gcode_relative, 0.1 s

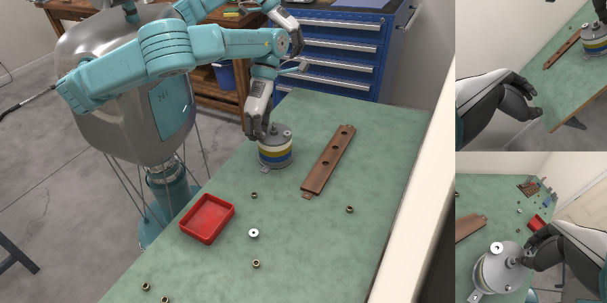R 488 -108 105, 0 0 -100, -17 -99 0, 15, tips 15 31 124, 24 61 125, 7 62 125. L 468 225 168, 0 0 -100, -97 25 0, 27, tips 15 -26 125, 23 -68 126, 6 -68 126. Base. Camera 722 -700 606, -38 66 -65, 91 39 -14

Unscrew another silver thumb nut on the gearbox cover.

T1 G91 G1 X0.0 Y0.0 Z0.0 A0.0 B0.0 C6.4 S0.4
T2 G91 G1 X0.0 Y0.0 Z0.0 A0.0 B0.0 C0.0 S27.2
